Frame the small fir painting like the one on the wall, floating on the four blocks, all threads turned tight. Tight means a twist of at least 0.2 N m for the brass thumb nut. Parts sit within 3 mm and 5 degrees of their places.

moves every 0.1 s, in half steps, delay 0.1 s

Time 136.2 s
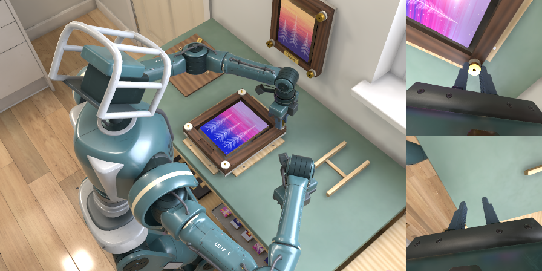C554 R546785390500600501587500550033e520738319 L548800475500600501564500577023e479745505

hold
L501500502498498500514
hold
hold
L500500498500500500500
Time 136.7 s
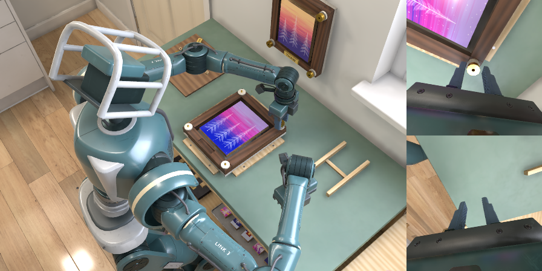C554 R546785390500600500587500550033e520738319 L548800476500600500564500576037e478745505

L500496500
L498482501
L491468510500496500500
L467474533500486500500
L442490558500474500500
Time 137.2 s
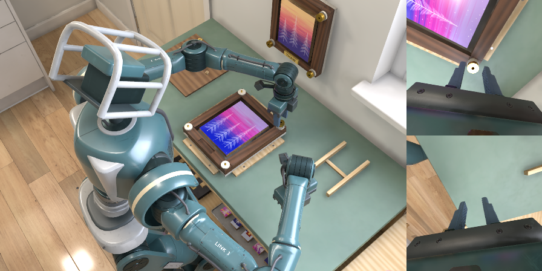C554 R546785390500600501587500550033e520738319 L547796477500600500563500578037e478743507

L425500578500468500500e434500597
L419502585500466502500
L414500586500464502500
L414500586500462502500
L414500586500462502500
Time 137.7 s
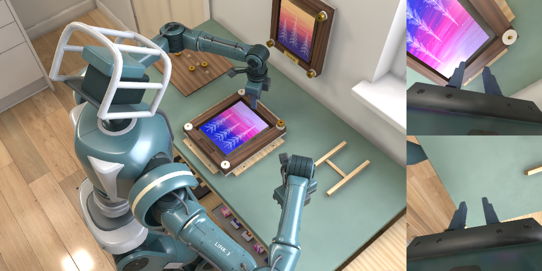C554 R546785390500600501587500550033e520738319 L526795499500600500536500593037e460744531

L414500588500464502500
L414500586500464502500
L417500584502464500500e401494541
L417500584502464500500e401490533
L416502586500464502500e399488526
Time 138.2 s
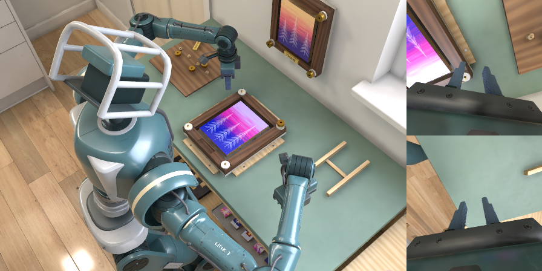C554 R546785390500600501587500550033e520738319 L503795523501600500501500600037e433744546

L416502586500464502500
L416500586500464502500
L417498584500464500500
L419502583500464500500
L433518570500470500500
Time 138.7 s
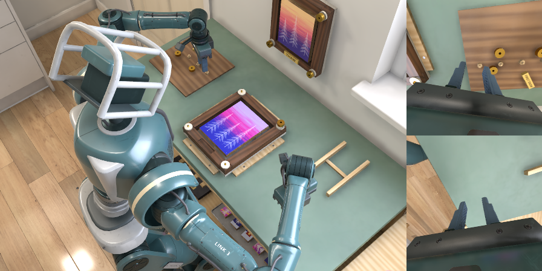C554 R546785390500600501587500550033e520738319 L477796550501600500463501593037e401742550

L450536551501478502500
L472542530501488502500
L489542512
L500526502
hold
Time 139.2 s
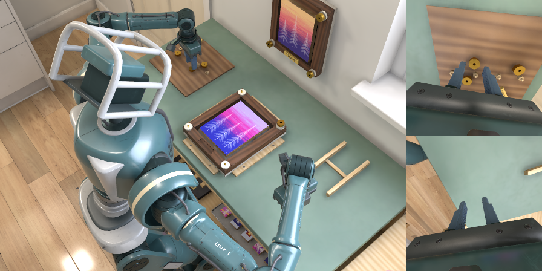C554 R546785390500600500587500550033e520738319 L470805557499600500454500589037e395743549

hold
hold
L498510500
L496522499
L498526500500498500500
L500522500
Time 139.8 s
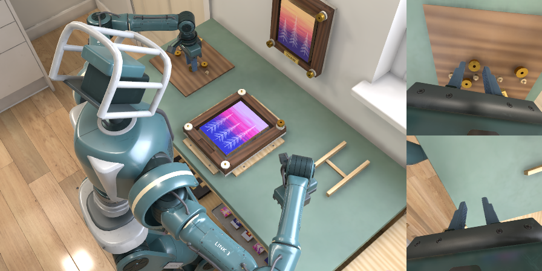C554 R546785390500600500587500550033e520738319 L470807557499600500454500589037e395744549

L500514498
hold
L500500500
hold
L500500500500500500478
hold
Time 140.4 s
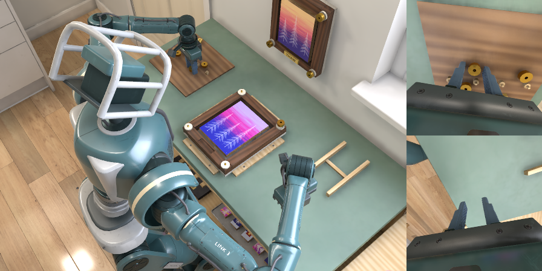C554 R546785390500600500587500550033e520738319 L470811557500600500453500588037e395744549

L500500500
hold
hold
hold
L500496500
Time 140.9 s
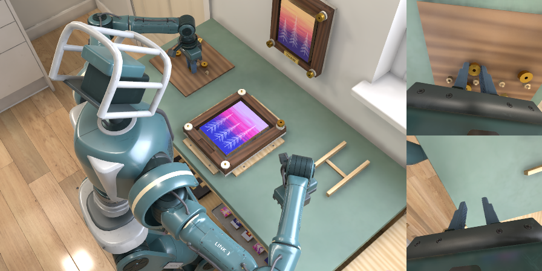C554 R546785390500600500587500550033e520738319 L470811557500600500453500588023e395744549

L500480500
L500460498
L502448490500504500500
L505446479500508500500
L512458452500516500500
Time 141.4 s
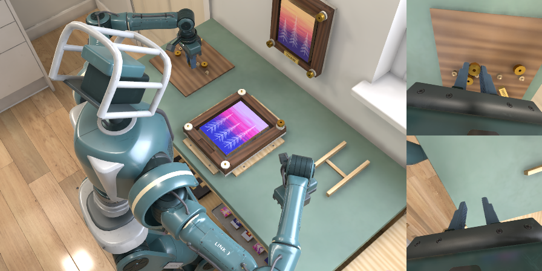C554 R546785390500600500587500550033e520738319 L470800555500600500456500590023e395742549

L519472426500524500500e516490504
L525488403500532500500
L530496390500536500500
L530500382500538502500
L530500382498538501500
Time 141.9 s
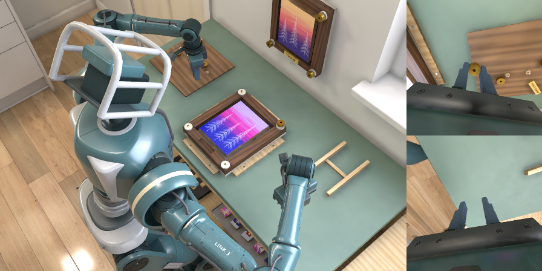C554 R546785390500600500587500550033e520738319 L476796531500600501481499598023e401742550

L530500382498538500500
L529500386500538500500e586508493
L531502384500540500500e599504486
L531502384498538500500
L531500384498538500500
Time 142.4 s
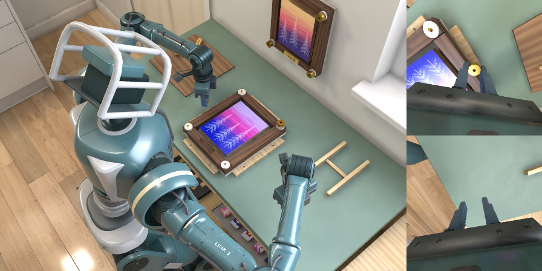C554 R546785390500600500587500550033e520738319 L484797499500600501518499598023e424745549

L529500384500538500500
L529500384500538500500
L531500384498538500500
L531498384498538500500
L531498386498536500500
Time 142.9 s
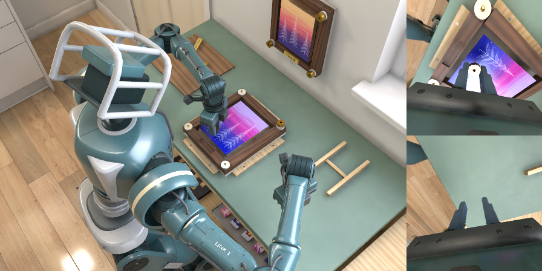C554 R546785390500600500587500550033e520738319 L492797466500600501552500586023e454748535

L529500388500536500500e582494413
L526500399500534500500
L519500424498526500500
L513500450498516500500
L506500475
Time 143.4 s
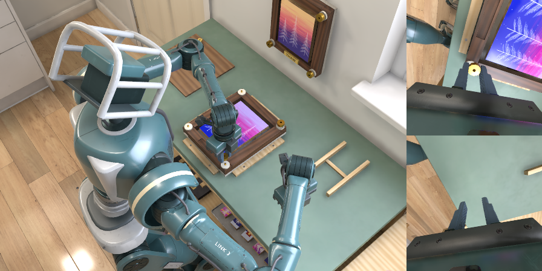C554 R546785390500600500587500550033e520738319 L499796440500600501574500567023e474747513

hold
hold
hold
L502510500
L500520500
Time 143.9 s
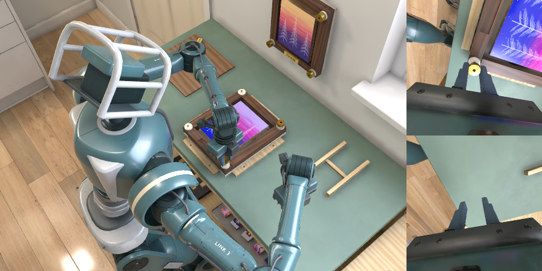C554 R546785390500600500587500550033e520738319 L499797438500600500575500566023e476747510

L500518502
L500512502
hold
L502506500
hold
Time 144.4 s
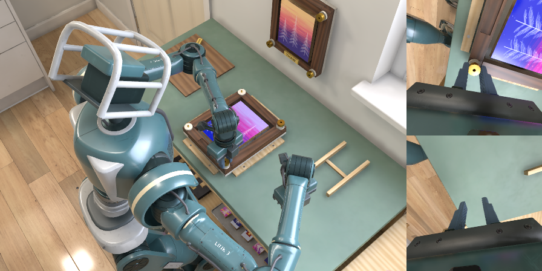C554 R546785390500600500587500550033e520738319 L499800438500600500575500566023e475749510

hold
L502502500498550500500
L502502500498600500500
L502500500498618500500
L502500499498610500500e501486502
L502500499498568500500
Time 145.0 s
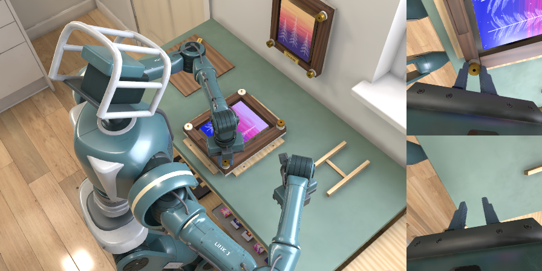C554 R546785390500600500587500550033e520738319 L499800438500600501600500502023e475748510

hold
hold
hold
L502500499498500500514
hold
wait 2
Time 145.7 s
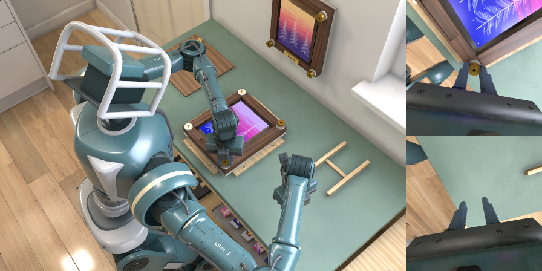C554 R546785390500600500587500550033e520738319 L499800438500600500598500483024e476747510

L502500500
hold
L500490502
L496474507500496500500
L490470531500480500500
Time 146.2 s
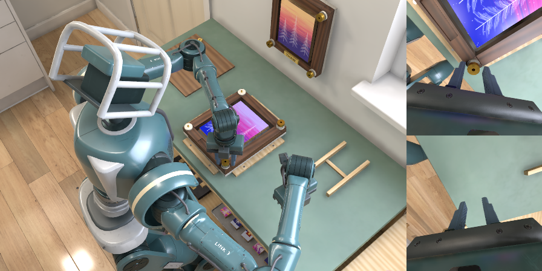C554 R546785390500600500587500550033e520738319 L499799438500600500599500483037e475746511

L479484567500458500500
L469498597502440500500
L463500614502428500500
L460500618500424500500e405494591
L459502622500422502500
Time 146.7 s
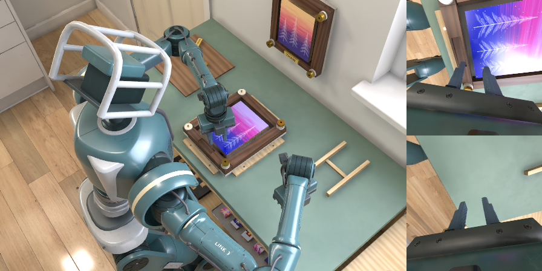C554 R546785390500600501587500550033e520738319 L492795462501600500594499533037e463745528

L461500620501424502500
L461500622501422502500
L461500620502422500500
L461500620502424500500
L461500620500424500500
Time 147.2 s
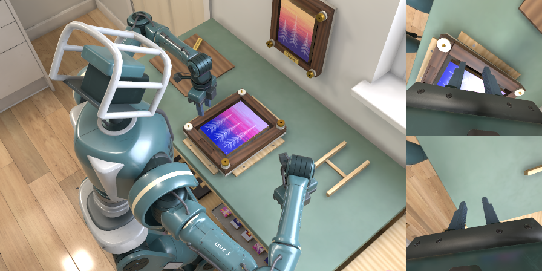C554 R546785390500600501587500550033e520738319 L481796499500600500541500591037e424744549

L461500620500422500500
L461500620501424502500
L461500620501424502500
L462500618500424500500
L463500623500422500500
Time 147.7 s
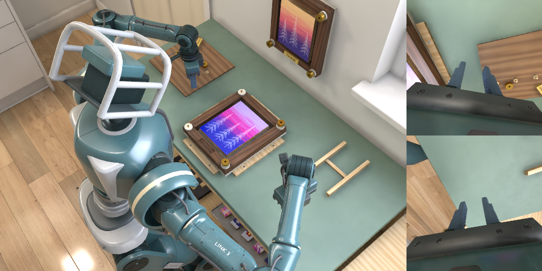C554 R546785390500600501587500550033e520738319 L470796532500600499468501595037e396741550

L463500621502424500500
L461500620502424500500
L461498620500424500500
L463498623500422500500
L466510609502430500500e496494501
